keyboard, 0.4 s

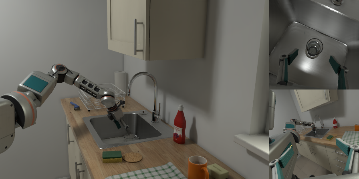R -503 343 801, 44 15 89, 89 7 -45, 144. L -68 673 1621, 36 90 25, 57 0 -82, 113. Camera 1562, 0 24 97, 100 0 0

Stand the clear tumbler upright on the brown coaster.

L> d22 f55 w17
